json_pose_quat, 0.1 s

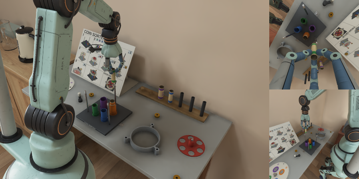R 401 109 248, 4 1 -100, 98 18 4, 15, tips 0 -15 146, 13 7 146, -14 8 146. Base. Camera -310 -558 847, 64 48 -59, 61 -79 1
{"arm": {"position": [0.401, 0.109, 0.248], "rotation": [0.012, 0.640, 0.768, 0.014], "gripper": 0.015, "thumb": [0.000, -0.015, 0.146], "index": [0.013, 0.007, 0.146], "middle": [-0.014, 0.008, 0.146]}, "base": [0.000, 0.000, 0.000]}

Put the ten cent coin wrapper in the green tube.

{"arm": {"position": [0.347, 0.130, 0.247], "rotation": [0.013, 0.668, 0.744, 0.013], "gripper": 0.000, "thumb": [0.000, -0.005, 0.142], "index": [-0.001, 0.000, 0.139], "middle": [-0.001, 0.000, 0.139]}}
